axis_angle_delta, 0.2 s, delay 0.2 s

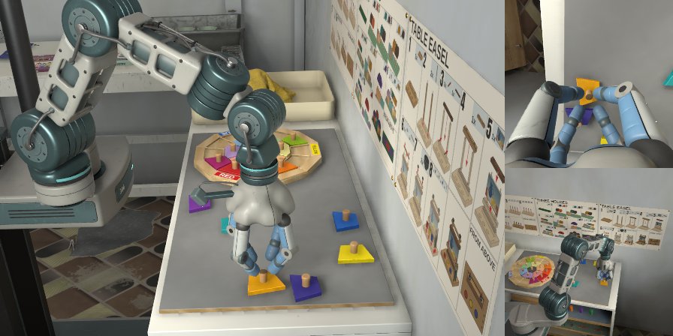R 483 -333 63, 0 0 -100, 61 79 0, 28, tips 0 -24 157, 23 0 157, 0 24 157, -23 0 157. Base. Camera 490 -1137 655, -2 89 -46, 100 1 -3

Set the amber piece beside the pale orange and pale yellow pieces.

position: 0.2 0.1 -2.0; rotation: -0.98 0.20 0.04 0.5; gripper: 2.1; thumb: 0.0 0.4 0.0; index: -0.4 0.0 0.0; middle: 0.0 -0.4 0.0; ring: 0.5 0.0 0.0
base: 0.0 0.0 0.0
